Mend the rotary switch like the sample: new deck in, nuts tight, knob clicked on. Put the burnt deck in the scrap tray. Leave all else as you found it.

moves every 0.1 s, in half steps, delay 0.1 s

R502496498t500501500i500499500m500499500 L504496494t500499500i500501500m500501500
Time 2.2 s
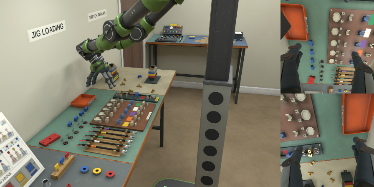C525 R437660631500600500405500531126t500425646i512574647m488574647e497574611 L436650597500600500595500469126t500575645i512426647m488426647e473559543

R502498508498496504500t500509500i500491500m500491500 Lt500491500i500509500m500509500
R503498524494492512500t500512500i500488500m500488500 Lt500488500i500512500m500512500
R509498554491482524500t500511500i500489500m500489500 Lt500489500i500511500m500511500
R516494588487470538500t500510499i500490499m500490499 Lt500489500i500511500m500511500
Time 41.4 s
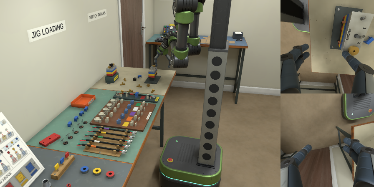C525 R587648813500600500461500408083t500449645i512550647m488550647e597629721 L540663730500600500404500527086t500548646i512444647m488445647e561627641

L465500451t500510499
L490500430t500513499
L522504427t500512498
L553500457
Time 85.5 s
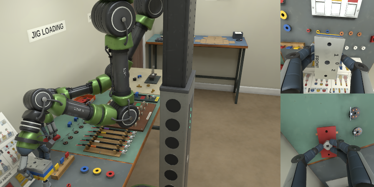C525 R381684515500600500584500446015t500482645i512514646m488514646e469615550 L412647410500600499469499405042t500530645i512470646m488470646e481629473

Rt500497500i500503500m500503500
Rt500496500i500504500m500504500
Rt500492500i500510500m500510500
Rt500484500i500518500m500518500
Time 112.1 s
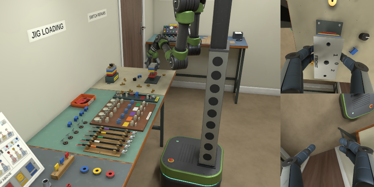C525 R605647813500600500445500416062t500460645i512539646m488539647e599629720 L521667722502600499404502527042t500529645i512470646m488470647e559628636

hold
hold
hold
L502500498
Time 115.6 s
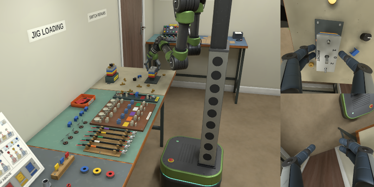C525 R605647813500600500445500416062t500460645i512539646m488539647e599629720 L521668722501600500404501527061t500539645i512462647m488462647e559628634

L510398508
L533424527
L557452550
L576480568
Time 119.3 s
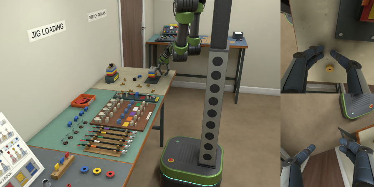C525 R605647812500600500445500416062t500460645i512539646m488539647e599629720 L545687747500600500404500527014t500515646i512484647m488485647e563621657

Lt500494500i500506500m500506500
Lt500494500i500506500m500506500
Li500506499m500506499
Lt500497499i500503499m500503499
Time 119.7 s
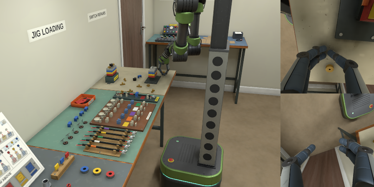C525 R605647813500600500445500416062t500460645i512539646m488539647e599629720 L545687747500600500404500527000t500508646i512491647m488491647e563621657

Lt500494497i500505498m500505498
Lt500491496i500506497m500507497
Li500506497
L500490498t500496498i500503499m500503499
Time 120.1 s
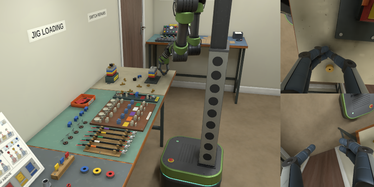C525 R605647812500600500445500416062t500460645i512539646m488539647e599629720 L545687747500600500404500527000t500504644i512495646m488496646e563621657

L500474500t500510501i500490501m500491501
L500452514t500524501i500477501m500477501
L501432536t500528501i500474501m500473500
L502430562m500479500
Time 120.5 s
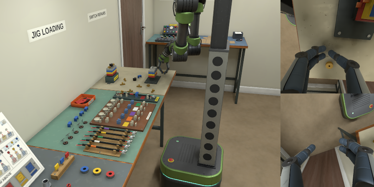C525 R605647812500600500445500416062t500460645i512539646m488539647e599629720 L545683748500600500404500527015t500516645i512484647m488484647e563621657

L502444580
L502470574
L501498550t500502500
L503512524
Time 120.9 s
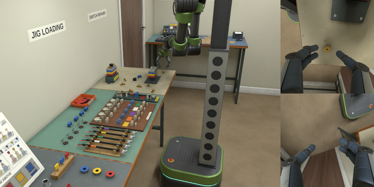C525 R605647813500600500445500416062t500460645i512539646m488539647e599629720 L545675760500600500404500527046t500532645i512469647m488469647e563615668

hold
hold
hold
hold
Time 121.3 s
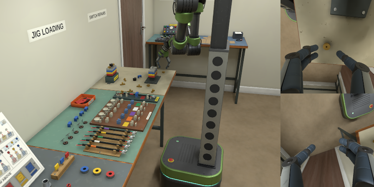C525 R605647812500600500445500416062t500460645i512539646m488539647e599629720 L546677762500600500404500527047t500533645i512469647m488468647e563613671

hold
hold
hold
hold
L500516498t500495500i500505500m500505500
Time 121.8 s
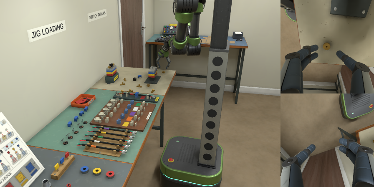C525 R605647813500600500445500416062t500460645i512539646m488539647e599629720 L546677762500600500404500527047t500533645i512469647m488468647e563613671

L500532498
L500548498t500495500i500505500m500505500
L500552498t500495500i500505500m500505500
L500544498t500495500i500505500m500505500
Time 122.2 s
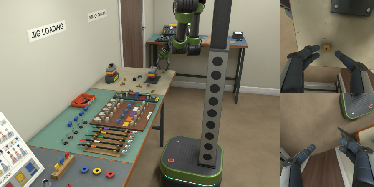C525 R605647812500600500445500416062t500460645i512539646m488539647e599629720 L545682762500600500404500527038t500528645i512473647m488473647e563613672

L500530498t500495500i500505500m500505500
Lt500495500i500505500m500505500
Lt500495500i500505500m500505500
Lt500495500i500505500m500505500
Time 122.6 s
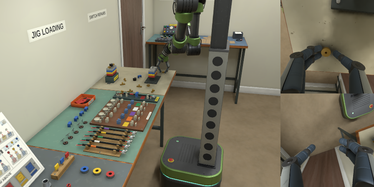C525 R605647813500600500445500416062t500460645i512539646m488539647e599629720 L545687762500600500404500527026t500522645i512479647m488479647e563612673

Lt500495500i500506500m500505500
Lt500495500i500506500m500505500
Lt500495500i500506500m500505500
Lt500498499i500502499m500501499
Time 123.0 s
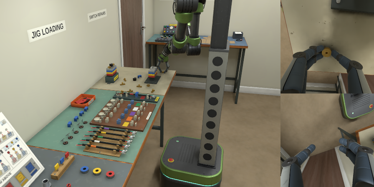C525 R605647812500600500445500416062t500460645i512539646m488539647e599629720 L545687762500600500404500527017t500518646i512484647m488483647e563612673

Lt500495498i500504498m500503498
Lt500492496i500506497m500506497
Lt500491496i500507497
Lm500507498
hold
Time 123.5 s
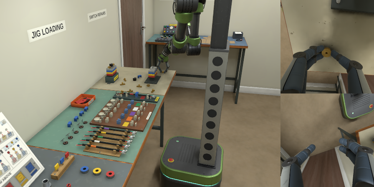C525 R605647813500600500445500416062t500460645i512539646m488539647e599629720 L545687762500600500404500527016t500517645i512484647m488484646e563612673

L502492498i500508497
L502478498
L498452490500498500500
L487422478500494500500
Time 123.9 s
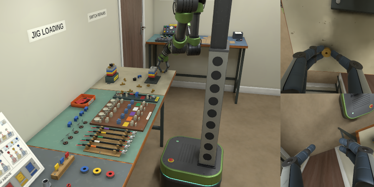C525 R605647813500600500445500416062t500460645i512539646m488539647e599629720 L545686762500600500404500527016t500517645i512484647m488484646e563612673

L475402459500490500500
L460392441500486500500
L452390425500484500500
L446392417500480500500
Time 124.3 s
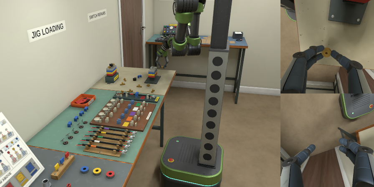C525 R605647813500600500445500416062t500460645i512539646m488539647e599629720 L542673758500600500403500523016t500517645i512484647m488484646e562616667

L442396410500480500500
L437404406498478500500
L435422404498478500500
L438446408498478500500
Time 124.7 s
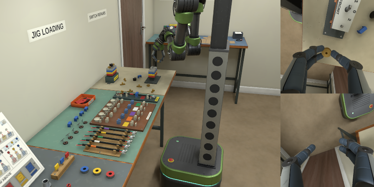C525 R605647812500600500445500416062t500460645i512539646m488539647e599629720 L533656744500600501401500513016t500517645i512484647m488484646e559621658

L450476423498482500500
L469504449
L485516472
L496514490500498500500
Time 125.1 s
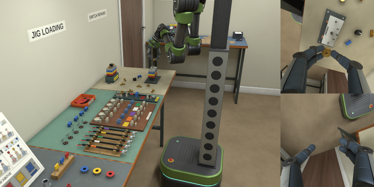C525 R605647812500600500445500416062t500460645i512539646m488539647e599629720 L524650732500600500400500502016t500517645i512484646m488484646e557623651

L500508496
hold
hold
hold
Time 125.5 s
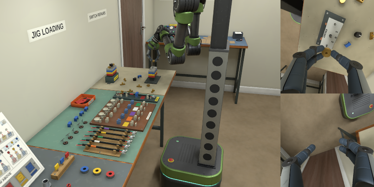C525 R605647813500600500445500416062t500460645i512539646m488539647e599629720 L523652731500600500400500501016t500517645i512484647m488484646e557624650

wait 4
L502500498
L500504498
L500508498
L502512498
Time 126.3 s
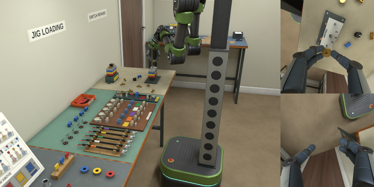C525 R605647813500600500445500416062t500460645i512539646m488539647e599629720 L523653731500600500400500501016t500517645i512484647m488484646e557624650

L502512498
L502512498500500498500
L502512498
L500512496
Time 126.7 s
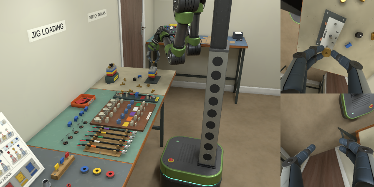C525 R605647812500600500445500416062t500460645i512539646m488539647e599629720 L523655731500600500400500501016t500517645i512484647m488484646e557624649

L502512496
L502512496
L502512498
L500514498502500500500
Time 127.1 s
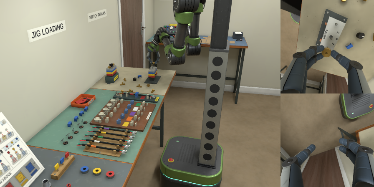C525 R605647813500600500445500416062t500460645i512539646m488539647e599629720 L523657731501600500400501501016t500517645i512484647m488484646e557624649

L500514498
L500512498
L502512498
L502512498
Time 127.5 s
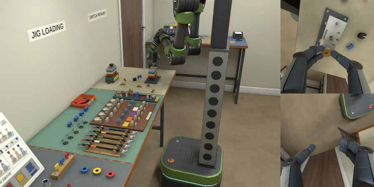C525 R605647813500600500445500416062t500460645i512539646m488539647e599629720 L523659731501600500400501501016t500517645i512484647m488484646e557624648

L502512498
L502512498
L500510498
hold
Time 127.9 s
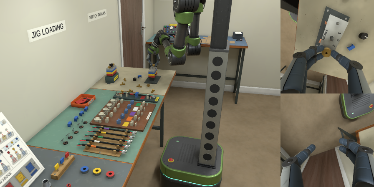C525 R605647813500600500445500416062t500460645i512539646m488539647e599629720 L523661731501600501400501501016t500517645i512484647m488484646e557624648

L500502496t500493498
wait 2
Lt500496499i500504499m500504499
L500498498t500500499i500500501m500500501
Lt500501500i500498500m500498500
Lt500503500i500497500m500497500
Lt500504500i500496499m500496499
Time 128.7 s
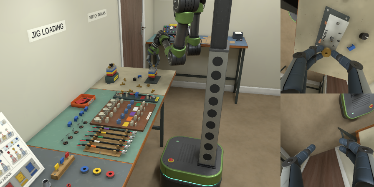C525 R605647813500600500445500416062t500460645i512539646m488539647e599629720 L523662731501600501400501501018t500518645i512483647m488482647e557625648

L504498498t500509500i500491499m500492499
L522500497t500516501i500484500m500484500
L540500497500500502500t500523500i500478500m500478500
L552502497t500527500i500474500m500473500
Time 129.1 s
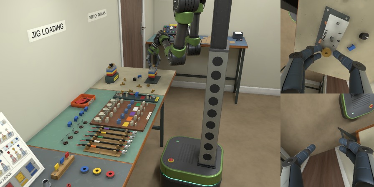C525 R605647813500600500445500416062t500460645i512539646m488539647e599629720 L524662731501600501400501501034t500526645i512475646m488475646e558625647

L554500501498500504500t500524500i500476500m500476500
L556500517
L561500532
L567500526
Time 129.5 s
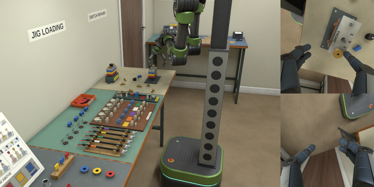C525 R605647812500600500445500416062t500460645i512539646m488539647e599629720 L532663731500600500400500501090t500554646i512447647m488447647e560625647

L568500502
L551498469t500495501
L526498441t500493501
L486500436t500495501
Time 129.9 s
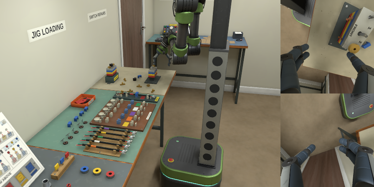C525 R605647813500600500445500416062t500460645i512539646m488539647e599629720 L542662735499600500400499502098t500560645i512445647m488445647e563624649

L455502449t500499500
L444500489t500501500
L449500525t500506499
L479500553t500509499
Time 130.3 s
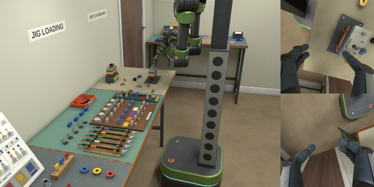C525 R605647812500600500445500416062t500460645i512539646m488539647e599629720 L538662726500600500400500502087t500549646i512445647m488445647e562626642

L510498566t500511499
L543498551
L560498514
L551498473t500493501
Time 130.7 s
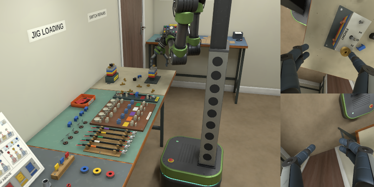C525 R604647812500600500445500416062t500460645i512539646m488539647e599629720 L537663734499600499400500500103t500565644i512445647m488445647e561624650

L526498441t500491501
L486498434t500492501
L455500447
L442500490
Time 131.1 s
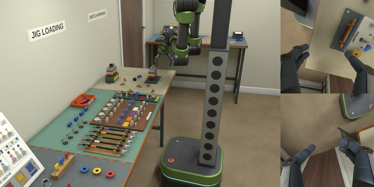C525 R606647813500600500445500416062t500460645i512539646m488539647e599629720 L543662730499600500400499503092t500554646i512445647m488445647e563626644

L449500527t500505500
L479500555t500508499
L512498566t500509499
L545498547t500502499
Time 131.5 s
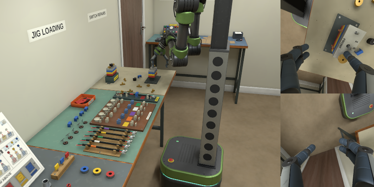C525 R605647812500600500445500416062t500460645i512539646m488539647e599629720 L535663728499600499400499500096t500557646i512445647m488445647e561625646

L562498512t500496501
L551498471t500493501
L526498441t500491502
L486498436t500493501
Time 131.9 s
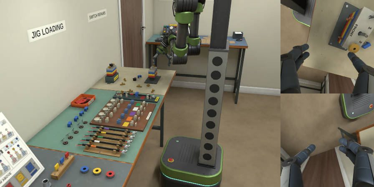C525 R605648813500600500445500416062t500460645i512539646m488539647e599629720 L542663735499600500400499502100t500562644i512445647m488445647e563624649

L455500449
L444500491
L449500527t500505500
L479500555t500507500
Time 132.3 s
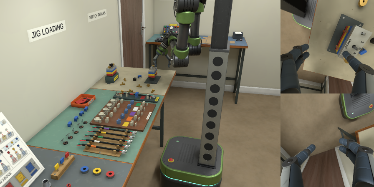C525 R605647812500600500445500416062t500460645i512539646m488539647e599629720 L538662726500600500400500502088t500550646i512445647m488445647e562626643

L512498566t500509500
L545498547t500502500
L562498512t500496501
L551498471t500493501
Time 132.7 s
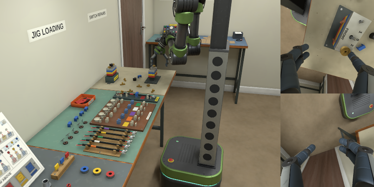C525 R604647813500600500445500416062t500460645i512539646m488539647e599629720 L537663734499600499400499500103t500564645i512445647m488445647e561624650

L526498441t500491501
L480498431t500492501
L444500437
L441500464t500501500
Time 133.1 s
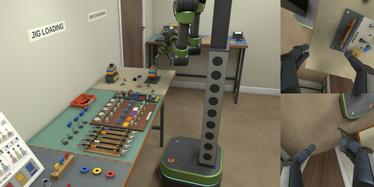C525 R606647813500600500445500416062t500460645i512539646m488539647e599629720 L543662729499600500400499503092t500553646i512445647m488445647e563626644

Lt500505499
Lt500504499
L498498498500500500500t500504499
L502498496t500504500
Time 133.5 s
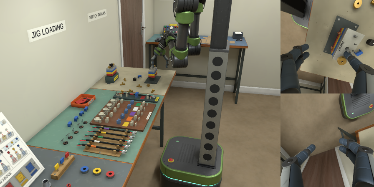C525 R605647812500600500445500416062t500460645i512539646m488539647e599629720 L535663725500600500400500502092t500554646i512445647m488445647e561627641

Lt500502500
L498498508
L493500532
L503500554
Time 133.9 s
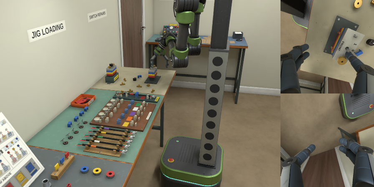C525 R605647812500600500445500416062t500460645i512539646m488539647e599629720 L535663725500600500400500502096t500557646i512445647m488445647e561627641

L526500563
L549498549t500498500
L569498520t500494501
L561498478t500490502
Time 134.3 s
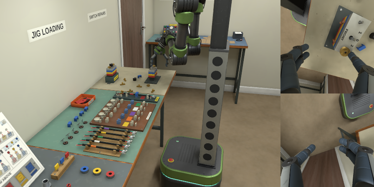C525 R605647813500600500445500416062t500460645i512539646m488539647e599629720 L537663734500600500400500501103t500565644i512445647m488445647e561624649

L538498437t500488502
L496500426t500492501
L456500441t500498500
L437500482t500502500
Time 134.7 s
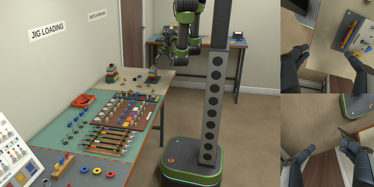C525 R605647813500600500445500416062t500460645i512539646m488539647e599629720 L544662728500600500400500502092t500554646i512445647m488445647e563626644

L445500523t500504500
L473498553
L512498568
L524496563t500499500
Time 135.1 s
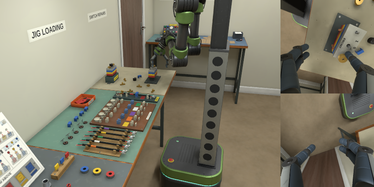C525 R605647812500600500445500416062t500460645i512539646m488539647e599629720 L535663728500600499400500501096t500558646i512445647m488445647e561626644

L511498540t500495501
L482498502t500493501
L455498467
L451498455t500499500
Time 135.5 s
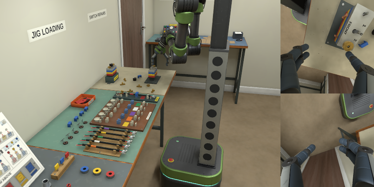C525 R605647813500600500445500416062t500460645i512539646m488539647e599629720 L536663736500600499400500501096t500558646i512445647m488445647e561623651

L465500465
hold
hold
L502498498
